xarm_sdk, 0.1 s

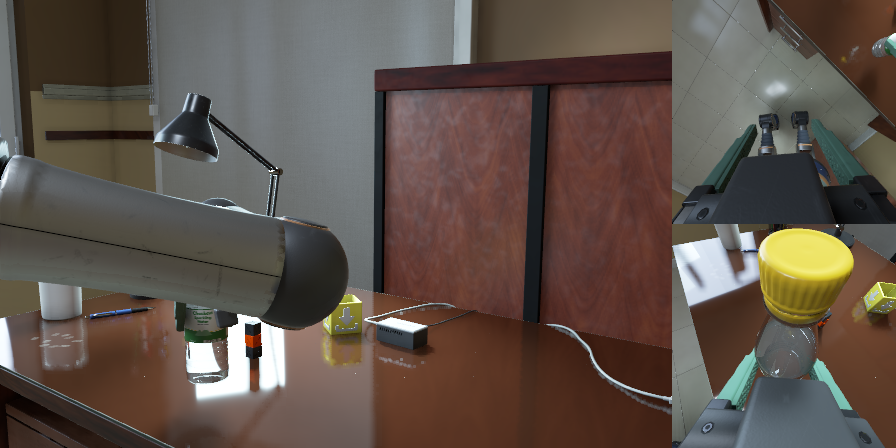R 553 -398 856, 69 14 -71, 20 -98 0, 59. L 411 -25 1110, 0 0 -100, 0 -100 0, 80. Camera -397 -487 1138, 98 -11 -15, -11 -99 0
right.set_servo_cartesian([553.0, -398.1, 856.1, -179.7, -44.9, 11.2])
right.set_gripper_position(630)
left.set_servo_cartesian([410.8, -25.3, 1110.3, -180.0, 0.0, 0.1])
left.set_gripper_position(850)

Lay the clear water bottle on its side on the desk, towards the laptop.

right.set_servo_cartesian([552.9, -398.1, 893.1, -179.7, -45.2, 11.3])
right.set_gripper_position(526)
left.set_servo_cartesian([410.3, -25.0, 1110.6, -180.0, 0.0, 0.1])
